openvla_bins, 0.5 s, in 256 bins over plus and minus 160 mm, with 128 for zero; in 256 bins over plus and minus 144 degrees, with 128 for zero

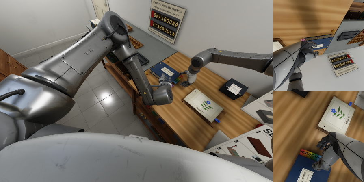R 366 -102 725, -25 -9 96, 45 87 20, 59, tips 12 13 134, 25 88 135, 6 89 135, -11 89 131. L 184 -136 584, 23 -94 26, -25 -31 -92, 37, tips 26 -88 116, 34 -137 120, 6 -146 130, -22 -139 121. Base. Head 9 57. Camera 1512, 0 -54 -84

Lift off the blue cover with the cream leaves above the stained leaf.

128 128 128 128 128 128 145 128 128 128 128 128 128 128 128 128 128 128 128 128 146 156 128 128 128 43 129 125 125 126 139 133 128 138 133 130 143 135 128 128 128 128 128
